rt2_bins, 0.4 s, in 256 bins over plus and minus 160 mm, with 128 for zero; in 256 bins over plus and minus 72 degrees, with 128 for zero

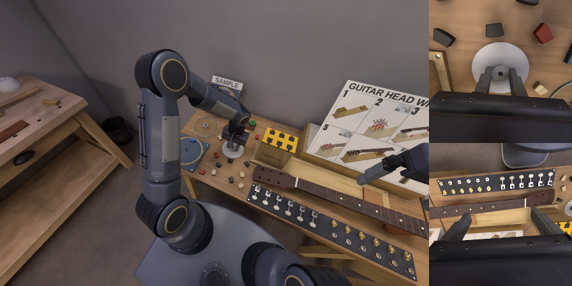R 297 -267 323, 0 0 -100, 0 100 0, 110. L 449 132 19, 0 0 -100, 0 100 0, 31. Base. Camera 37 31 649, 51 25 -82, 44 -90 0

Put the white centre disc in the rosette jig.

0 128 128 128 128 128 128 0 126 131 148 128 128 128 255 128 128 128
